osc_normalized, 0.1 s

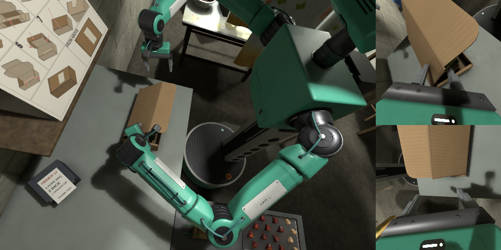R 556 -163 236, -22 12 -97, 97 -6 -22, 94. L 613 116 151, -12 -63 -77, -52 69 -50, 50. Base. Camera 594 409 876, -22 -41 -88, -97 4 23

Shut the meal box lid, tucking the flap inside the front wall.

[0.021, 0.126, 0.001, -0.019, 0.021, -0.022, -0.71, 0.000, 0.000, 0.000, 0.000, 0.000, 0.000, 0.10, 0.000, 0.000, 0.000]
